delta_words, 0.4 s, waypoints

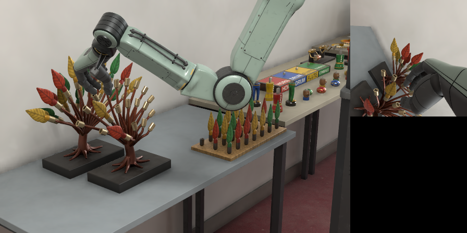R -215 469 1601, 26 85 46, -83 -5 55, 27, tips 19 33 148, 31 79 149, 8 80 149, -13 48 79. Camera 780, 0 33 94, 100 1 0

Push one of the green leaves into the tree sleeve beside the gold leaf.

R right 118 down 17 away 66 tipnear 12 ccw 7 tipleft 1 open 1t500500500i500500500m500500500r500500501
